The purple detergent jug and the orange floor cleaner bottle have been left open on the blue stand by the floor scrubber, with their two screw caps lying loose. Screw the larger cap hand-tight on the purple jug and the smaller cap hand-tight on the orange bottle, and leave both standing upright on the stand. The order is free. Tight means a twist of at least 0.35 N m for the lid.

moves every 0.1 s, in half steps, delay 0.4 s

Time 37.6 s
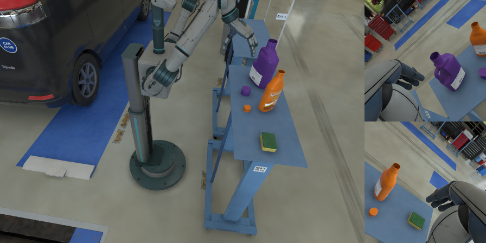C547 R565613459500600500598500482093t515490622i521603619m504605623r487605619l472601598e490629434 L566600567499600499402499519093t515510622i521397619m504395623r487394619l472398598e517622616

hold
R500494500 L500494500
R500480500e500482500 L500480500e500482498
R500464500e500464500 L500464500e500464500
R500454500e500454502 L500454500e500454498
R498452500e501454504 L498452500e497454494
R500456500e500458502 L500456500e500458498
R500468500e499464494 L500468500e503464508
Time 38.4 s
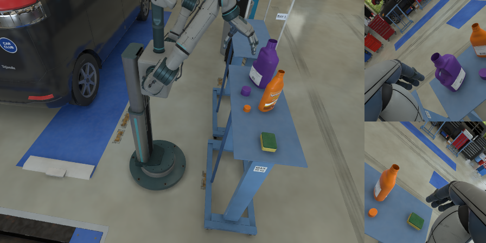C547 R565609459500600500598500482093t515490622i521603619m504605623r487605619l472601598e490628435 L566596567499600499402499519093t515510622i521397619m504395623r487394619l472398598e516620615

R502484500e498480490 L500484500e504480511
hold
hold
L502500500
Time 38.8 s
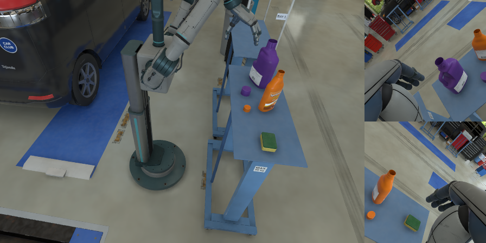C547 R565600459500600500598500482093t515490622i521603619m504605623r487605619l472601598e490618435 L566587567499600499402500519093t515510622i521397619m504395623r487394619l472398598e516610614

hold
hold
Rr500499500
Ri501500500m501500500r500485503l500495503
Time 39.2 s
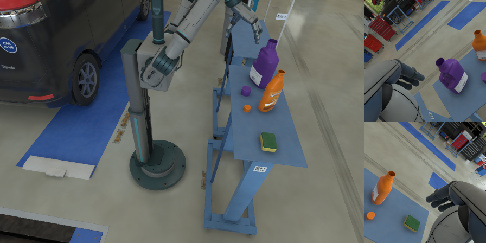C547 R565599459500600500598500482093t515490622i521603619m504605623r487605619l472601598e490616434 L566586567499600499402499519093t515510622i521397619m504395623r487394619l472398598e517608616

Ri502500500r500456498l502473507
Rm502500500r503434474l506447497
Ri502500500r504443459l509440476
Rr504469465l508458469
Rr502491478l504482476
Rr500498493l502495487
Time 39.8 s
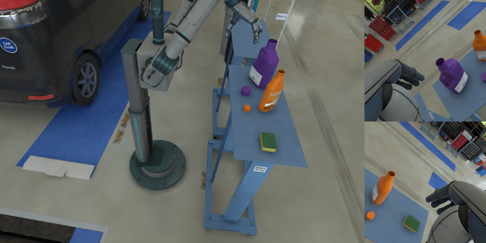C547 R565599459500600500598500482093t515490622i522603619m505605623r487589622l472594602e490615434 L566586567499600499402499519093t515510622i521397619m504395623r487394619l472398598e517608616

Rr500499495
Rl501499498 Lt500503499i500496498m500498499
Rl501499498 Lt500511497i500486493m500491495r500495498l500498499
Lt498520491i500480487m500484490r500488494l499492494
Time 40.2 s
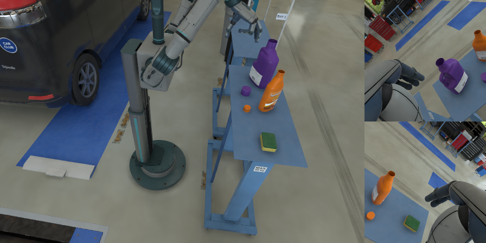C547 R565599459500600500598500482093t515490622i524603619m506605623r491532583l480534577e490615434 L566586567499600499402499519093t515510622i521397619m504395623r487394619l472398598e517608616

Rl501500499 Lt501523486i500479484m500479485r500476484l498484487
Lt501517486i500485486m500481485r500480484l497483484
Lt500509491i500492491m500488489r500487489l497485484
Lt500503495
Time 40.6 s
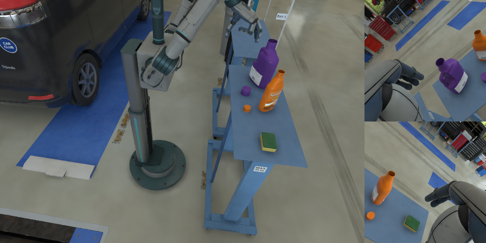C547 R565599459500600500598500482093t515490622i524603619m506605623r491532579l481532572e490615434 L566586567499600499402499519093t515513621i521392617m504392622r487394619l472398598e517608616

Lr500497496
R500502502t500505500i500496501m500495500 L502502500t500496502i500506505m500505505r500507505l502504506
R506516511500498500500t500512500i500490503m500488500 L511518502494498499500t500491508i500512510m500512510r500515511l503509511
R516534522t500512500m500488500 L523540504486496500500t500488509i500512510m500512510r500513510l503510511
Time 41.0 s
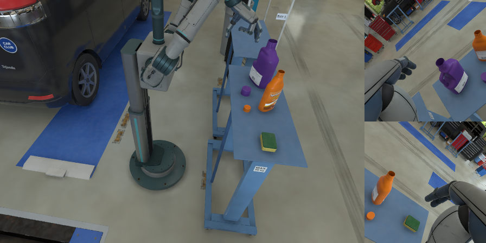C547 R565599459500600500598500482093t515490622i524603619m506605623r491532578l481532571e490615434 L566586567499600499402499519093t515536607i521370601m504370605r487371603l469380582e517608616

R528554534500496500500t500510500m500490500 L538564510480492499500t500488508i500511509m500512509r500512509l502511510
R538570544500494500500t500505500i500497501 L551582514473490498500t500490505i500511508m500511508r500504503l501506505
R538576546500494500500t500502500m500499500l501500500e521530482 L553590513471490499500t500490505i500504503m500504503r500504503e531584566
R538578546500494500500t500511500i499494501m500495500r500499497l501500498e526530485 L553592511471490499500i500505503m500505503r500503502l500503503e523588561
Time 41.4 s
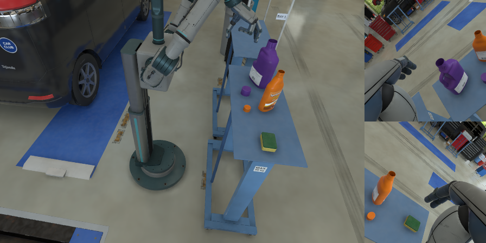C547 R565600459500600500598500482090t515495622i524599620m506600623r491532578l481532571e490616433 L567587567500600498402500518093t515534608i521375604m504373608r487375606l470381583e518609617

R536578547500492500500t500502500i500498500m500498500r500500499l501500500e525528490 L550590510469490499500t500495504i500504501m500502500e510586557
R534576545502492500500t500511500i499493501m500492500r500499497l501500498e523524492 L550588508469490499500t500509496i500503502m500503502
R534576547502494500500t500495500i500501500m500502500r500500501l500500501e526524496 L550592510471490499500t500502498
R536576547500494500500i500501500e528522499 L550592510471490499500t500493501m500501500
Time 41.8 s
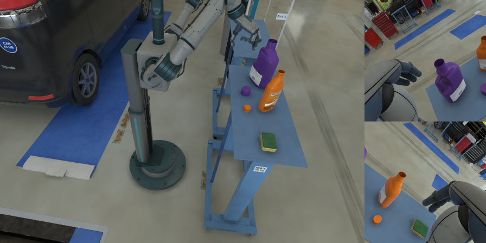C547 R572614468500600500599500486073t515504622i524593622m506591623r491532578l481532571e493621430 L577603568501598480401504511093t515520617i521388614m504386618r487386614l472390592e524624630

R538578546500494498500e529522501 L550592510469490499500t500476505i500508502m500505500
R538578546500494498500e531522503 L550590510469490499500t499500500i500499500m500499500
R536578547500492500500e534522506 L550592510471488499500t500499500i500502501m500500501
R536576547500492500500e534520510 L552592509471488499500t500492501i500505502m500502501
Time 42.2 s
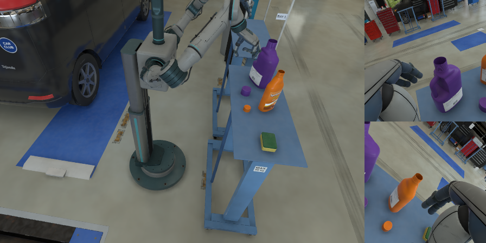C547 R580631478500600500600500491060t515512622i523587623m506586623r491531577l482532569e499626428 L588623569505591460400506502093t515521618i521391616m504389619r487388616l472393594e525641642

R536576547500494500500e535522512 L552592507469490499500t500505498i500498499m500499500
R536578547502494500500e537524514 L552592507469490497500t500507498
R536578547502494498500e537524516 L552594509469488497500
R536576545500494498500e538524520 L550592508469488499500
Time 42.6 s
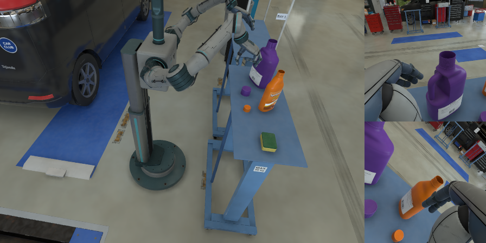C547 R588648488500600500600500496070t515505622i523590623m506590623r491531578l481532570e506631430 L599642571509581442400506493093t515511620i521392617m504390619r487388616l472393595e518655649

R536578545500494500500e538526522 L552594507469488499500
R536576545500494500500e539528524 L552592509471488499500
R533568541500494498500e535526525 L548584508473490498500
R528558534500494498500e528524522 L539572505478492500500
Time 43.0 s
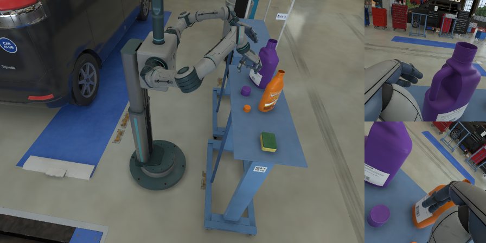C547 R596664498500600500600500501070t515505622i523590623m506590623r491531578l481532570e514636433 L610662572515566426401505484093t515514619i521391616m504389620r487388616l472393595e512662652

R520544525 L529554503482494499500
R513532518502498500500 L523538504487494498500
R506516509 L513520502494496499500
R502504502 L504508501498498500500
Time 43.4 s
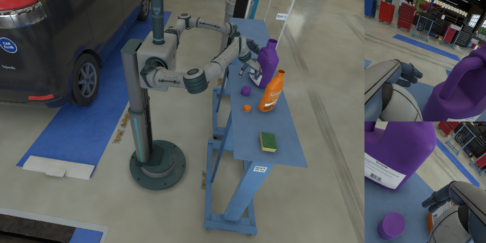C547 R603680508500600499600501506070t515505622i523590623m506590623r491531578l481532570e522641439 L621681573522549416403502476093t515516619i521390616m504389619r487388616l472393595e512665653

hold
hold
R500510500 L504504489
R500524502 L508512476
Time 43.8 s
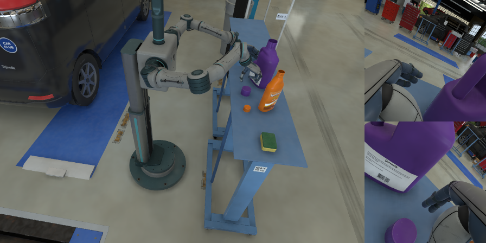C547 R607688512499600500600501508070t515505622i523590623m506590623r491531578l481532570e526644441 L626689574525541412404501473093t515516619i521390616m504389619r487388616l472393595e515666652

R500536502 L514520465
R500544502e506520497 L517522457
R500546502e505524495 L516524453
R500546502e506522497 L514522453
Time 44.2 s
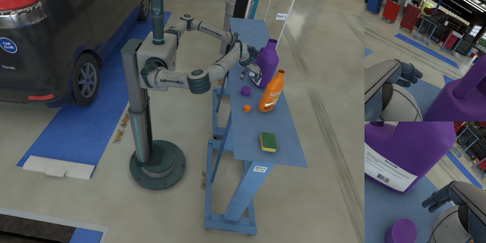C547 R607688512500600500600500508070t515505622i523590623m506590623r491531578l481532570e526644441 L626690573525541412404500472093t515516619i521390616m504389619r487388616l472393595e515666651

R500542500 L513520457
R498536500 L512516465
R500526500 L508512474
R500518500 L505510483
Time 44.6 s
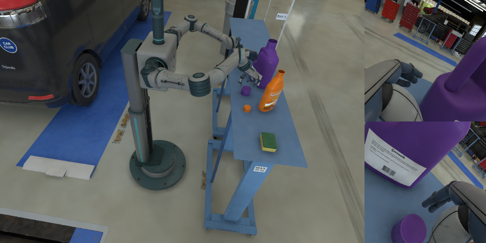C547 R607697512500600500600500508070t515505622i523590623m506590623r491531578l481532570e527648441 L629694564525541412404500473093t515516619i521390616m504389619r487388616l472393595e522666648

L502506489
hold
R500500500
hold
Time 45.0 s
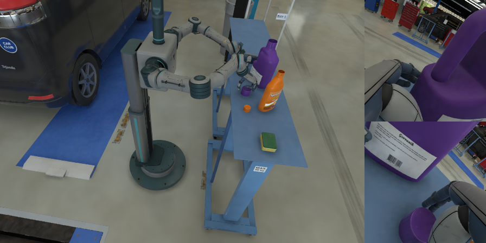C547 R607705513500600500600500508070t515505622i523590623m506590623r491531578l481532570e527651441 L631698556525541412404500473093t515516619i521390616m504389619r487388616l472393595e528668645

hold
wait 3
Rt500506500i500496500m500495500 Lt500495503i500505503m500505503r500506503l500508505
hold
Ri500495500 Li500506503m500505503
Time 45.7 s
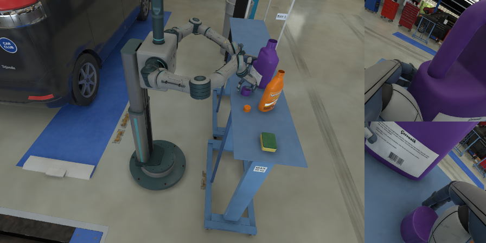C547 R607706513500600500600500508070t515505622i523590623m506590623r491531578l481532570e527651441 L632699555525541412404500473093t515516619i521390616m504389619r487388616l472393595e529669644

Ri500494500m500495500 Lt500496501i500506502m500505501r500504501l500502501
Ri500494500m500495500 Li500505502m500505501r500503501
Rt500496500i500494500m500495500 Lt500497500m500505500r500506500l500498499
Ri500494500m500495500 Lt500498500m500505500r500505500l500496497
Ri500494500m500495500 Lt500498500i500497499m500505500r500505500
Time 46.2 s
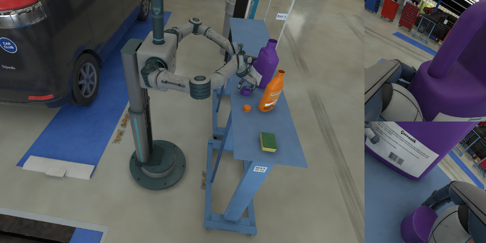C547 R607706513500600500600500508061t515510622i523586623m506586623r491531578l481532570e527651441 L632699555525541412404500473093t515511622i521395618m504393622r487394619l472400599e529669644

Ri500495500m500495500 Lt500495500m500505500r500505500
Ri500495500m500495500 Lt500495500m500505500r500505500
Ri500495500m500495500 Lt500495500m500505500r500505500l500499500
Ri500501500m500494500 Lt500495500m500499500r500505500
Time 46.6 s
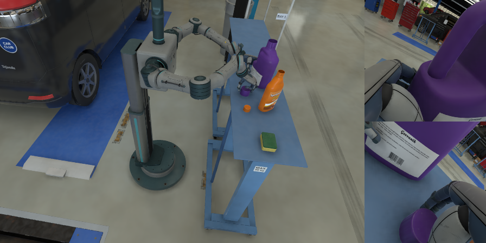C547 R607706513500600500600500508056t515508622i523578623m506579623r491531578l481532570e527651441 L632699555525541412404500473093t515507622i521399620m504400623r488400619l472398598e529669644

Rt500510499i500498500m500497499r500500499l501500499 Lt500495500m500499500r500501500
Rt500519498i499494499m500494498r500499496l502500497 Lt500499500m500501500r500499500
Rt501525496i499489498m500490496l502499496 Lt500484500i500508502m500506500l500501501
Rt501521496i499487498m500486496r500499496 Lt501467497i499517504m500512500r500503501l500502501
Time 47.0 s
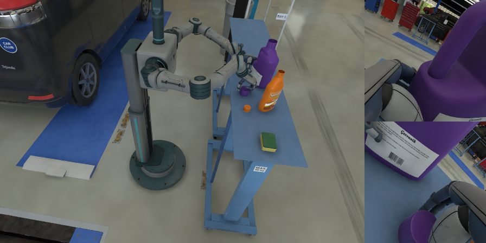C547 R607706513500600500600500508053t515506622i524573623m506574623r491531578l481532570e527651441 L632699555525541412404500473087t515502622i521396619m504404623r488406619l472396596e529669644

Rt501522495i499484497m500483495r500499496l502499496 Lt503455492i499523504m500516500r500507501
Rr500499496l502500496 Li499519503r500508501l500502501
Rr500499496l501500496 Lt503456492i500520503m500517500l500501500
Rr500499496l501499496 L502500500t503456491l500499500
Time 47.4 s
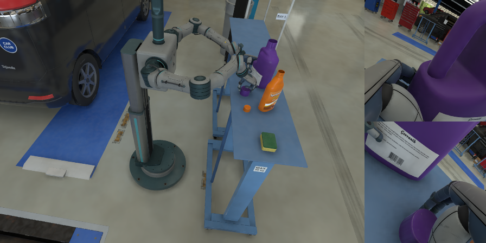C547 R606706513500600500600500508050t516511623i524575623m506576623r492530575l482531567e527651441 L632699555525541412404500473082t515499622i521400620m504403623r488404619l472396597e529669644

Ll500499500
Ri498485498r500499496l501500497 L502500500500498500500
Ll500502501
Rr500499496
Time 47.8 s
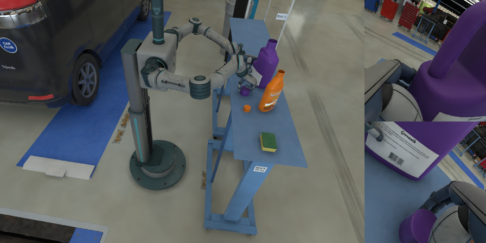C547 R606706513500600500600500508050t516511623i525574623m506576623r492529571l483531562e527651441 L632699555525541412404500473080t515497623i521402621m504404623r487405620l472398598e529669644

R500488500r500500496l500501499
R500466500500498500500
R502436498500492500500e494482499 Ll500498499
R501412496500484500500e489480494
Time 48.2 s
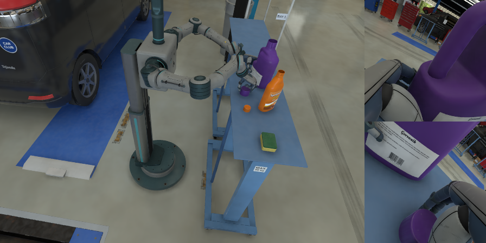C547 R606706513500600500600500508050t516511623i525574623m506576623r492528568l484530559e527651441 L632699555525541412404500473080t515497623i521402621m504404623r487406620l472398598e529669644

R501402496500476500500e489480494
R503400495500468500500r500501497l501500500e491480497 Ll500501501
R503408495500464500500e494486499
R503410495500464500500e499488504
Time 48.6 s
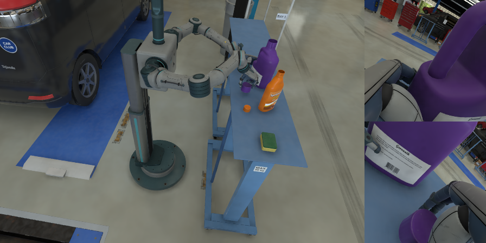C547 R606696513500600500599500512050t516511623i525574623m506576623r492528566l483531557e527649441 L632699555525541412404500473080t515497623i521402621m504404623r487406620l472398598e529669644

R501410494500464500500e502486510 Ll500502501
R501412496500464502500e507486519
R503414495500464502500e511484527 L497500492500500500500
R503412495500464500500e512480533 L484500480500502500500l500499499
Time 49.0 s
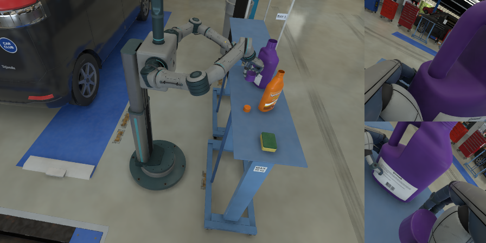C547 R607675512500600500594500535050t516511623i525574623m506576623r492529564l484531557e525645440 L632699555525541412404500473080t515497623i521402621m504404623r487406620l472398598e529669644

R503412493500464500500e513476540 L469500463500506500500
R501412492500464500500e517472550 L452500445500512500500
R499418492500466500500e514470558 L445500436500514500500m501518499r501508501l500498499
R499428494500472500500e511468563 L444500434500514502500
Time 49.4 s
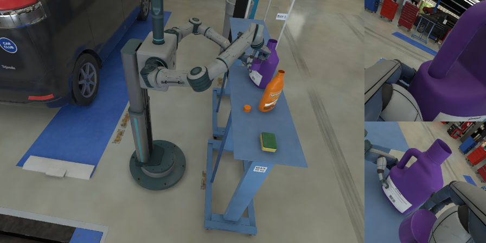C547 R607656511500600500581500559050t516511623i525574623m506576623r492529564l484531556e526641443 L631699555525541412404500473079t515497623i521401621m504403623r487405620l472400599e529669644

R500444498500478500500 L445500436500516502500
R500458498500482500500 L445500438498516500500
R499474496498490500500 L445500436498516500500
L443500437500516500500
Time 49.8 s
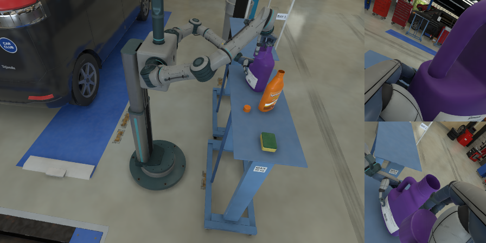C547 R608638510500600500563500578050t516511623i525574623m506576623r492529564l484531556e529635454 L622699545519541411402501480080t516496623i521401620m504403623r487405620l472398598e529670644

R499498496500500500500 L445500438500514500500
R500500498 L452500447500512500500
L462500456500512502500t501457490
L472500468
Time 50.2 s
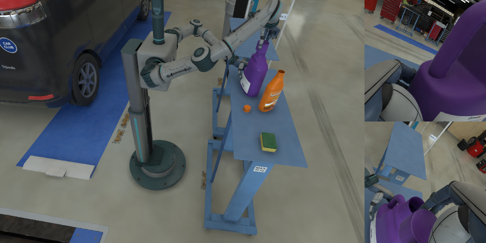C547 R608630510500600500554500584050t516511623i525574623m506576623r492529564l484531556e530630465 L611699533510541409401500489080t516496623i521401620m504403623r488405620l472397597e531671643

L480500477498506500500
hold
Rt502523495l500500501 L493500493
hold
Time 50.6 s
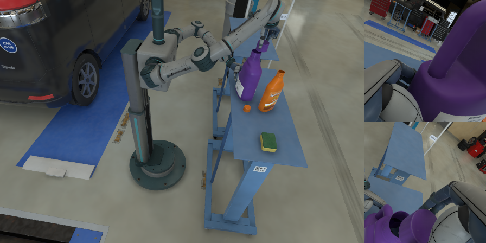C547 R608630510500600500554500584050t516511623i525574623m506576623r492529564l484531556e530630466 L603699524504541409400500496079t516496623i521401620m504403623r488405620l472397597e533672641

hold
hold
Lt500457490i500520503
R498498498
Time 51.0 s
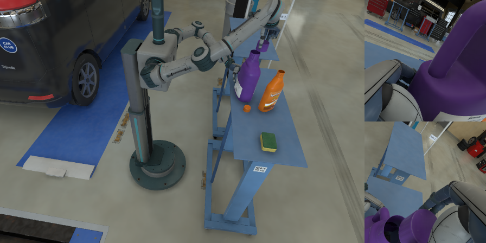C547 R608630510500600500554500584050t516510623i525574623m506576623r492529564l483531556e530630466 L601699522503540409400500497079t516496623i521401620m504403623r488405620l472397597e534673640

hold
R498500498
R498500498
hold
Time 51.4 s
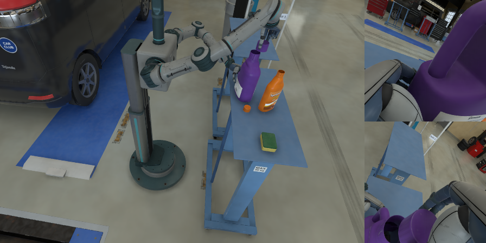C547 R608630510500600500554500584050t517510623i525574623m506575623r492529564l483531557e530630466 L601699522503540409400500497079t516496623i521401620m504403623r488405620l472397597e534673640

R496500499
R489502504
R481504509
R477508510
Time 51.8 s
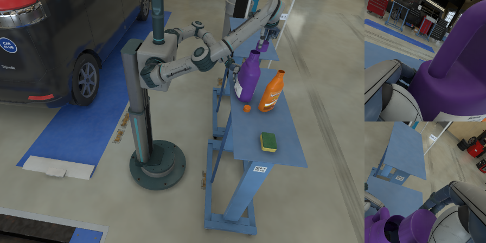C547 R608630509500600500554500584050t517510623i525574623m506575623r492529564l483531557e530630466 L601699522503540409400500497079t516496623i521401620m504403623r488405620l472397597e534673640

R475514510
R483516507
R492514501t500523495m500485496
R498508500 L495500495
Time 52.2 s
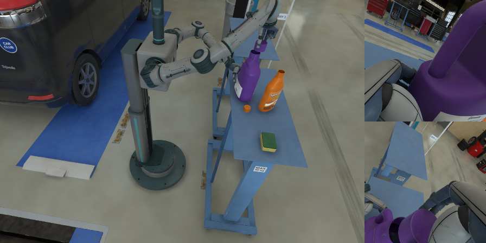C547 R605630511500600500554500584050t517510623i525574623m506575623r492529564l483531557e529631462 L601699522503540409400500497079t516496623i521401620m504403623r488405620l472397597e534673640

hold
R498500500 Lt499457490
hold
hold
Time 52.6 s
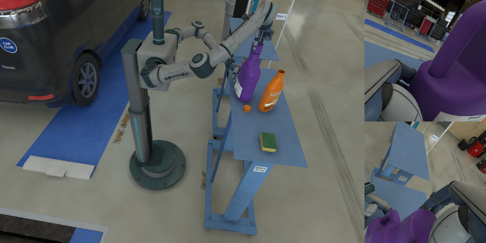C547 R603634512500600500554500584050t517510623i525574623m507575623r492529564l483531557e528633456 L601699522503540409400500497079t516496623i521401620m504403623r488405620l472397597e534673640

hold
R500500498
R500502498
R500506498
R500508498
R500510498
R498510498e503512491
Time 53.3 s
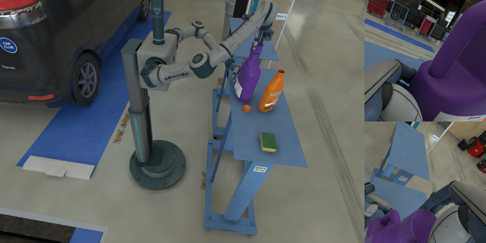C547 R603634512500600500554500584050t516510623i525574623m507576623r492529564l483531557e528633456 L601699522503540409400500497079t515496623i521401620m504403623r488405620l472397597e534673640

R498510498
R500510498
R498510498
R498510498
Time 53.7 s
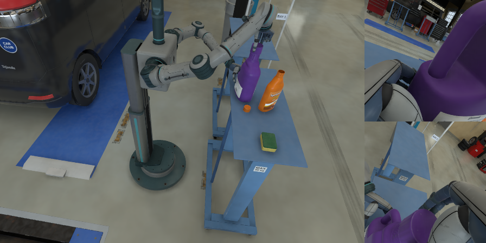C547 R603635512500600500554500584050t516510623i525574623m507576623r492529564l483531557e529634455 L601699522503540409400500497079t515496623i521401620m504403623r488405620l472397597e534673640

R500510498
R500510498
R500510498
R498510498
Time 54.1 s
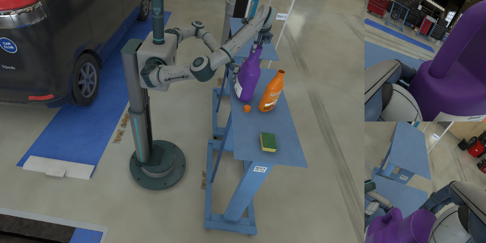C547 R603637512500600500554500584050t516510623i525574623m507576623r492529564l483531557e529636454 L601699522503540409400500497079t515496623i521401620m504403623r488405620l472397597e534673640

R498510498
R498508500
R500508500
R500510498
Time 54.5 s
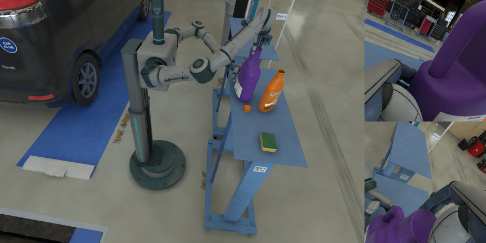C547 R603640512500600500554500584050t516510623i525574623m507576623r492529564l483531557e529637452 L601699522503540409400500497079t515496623i521401620m504403623r488405620l472397597e534673640

R498510498
R498510498
hold
R498500498 L500500498500500500500
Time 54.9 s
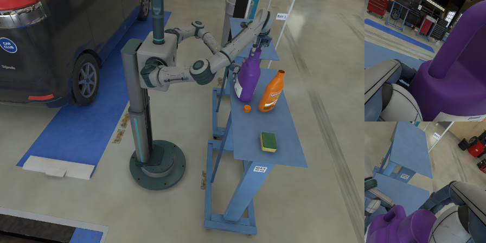C547 R603642512500600500554500584050t516510623i525574623m507576623r492529564l483531557e529638451 L601699522503540409400500497079t515496623i521401620m504403623r488405620l472397597e534673640

R500500498
hold
hold
hold
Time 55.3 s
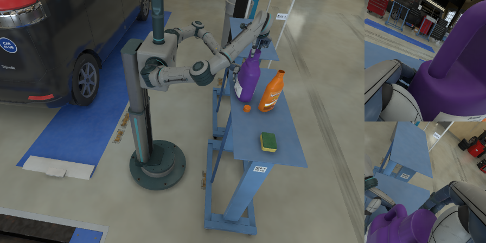C547 R603643512500600500554500584050t516510623i525574623m507576623r492529564l483531557e529638450 L601699522503540409400500497079t515496623i521401620m504403623r488405620l472397597e534673640

hold
R500500498500524498500
R500500498500552498500
R500498498500578500500e470468479 L498500498
R502498498502594500500
R500498498502600498500e469444509
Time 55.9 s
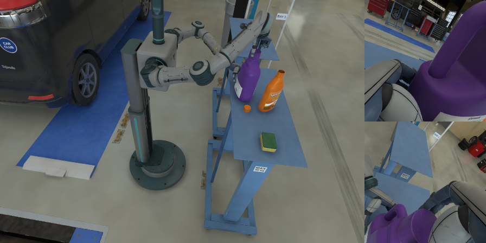C547 R603643512500600500554500584050t516511623i525574623m507576624r492529564l483531557e529638450 L601699522503540409400500497079t515496623i521401621m504403623r488405620l472397597e534673640

R498498498500602498500
R498498500500604500500e480434560
R498498500500602500500t503523495i497485497m499483495
R498498502498602500500e492448599
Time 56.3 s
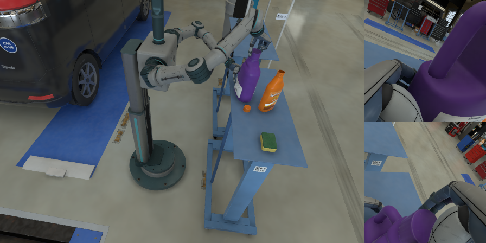C547 R603644512499600500589501546050t515511623i525574623m507576624r492529564l483531557e523632447 L601699522503540409400500497079t515496623i521401621m504403623r488405620l472397597e534673640

R498498502498602500500
R498500502498604500500t505523495 L500500500
R496500503498600500500e515506633
R497498505498582500500
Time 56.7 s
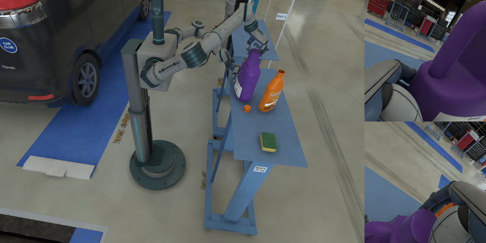C547 R603644511499600501596501472050t514511623i525574623m507576624r492529564l483531557e518618458 L601699522503540409400500497079t515496623i521401621m504403623r488405620l472397597e534673640

R499498504498560500500
R497498507498532500500
R497498507
Lt500458490i500518503m501519500r500508501
